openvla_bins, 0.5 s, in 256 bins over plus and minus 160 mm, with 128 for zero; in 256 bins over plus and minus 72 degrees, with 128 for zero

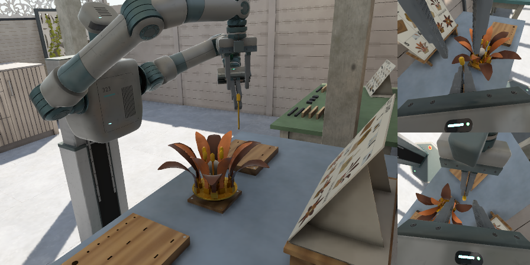R 142 -170 1081, 6 94 34, 100 -6 0, 54. L 148 -102 1122, 6 89 -45, -100 7 0, 5. Base. Camera 578, -5 -94 -34

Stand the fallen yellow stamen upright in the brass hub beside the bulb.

130 149 137 131 128 128 56 128 128 128 128 128 128 0 128 128 128
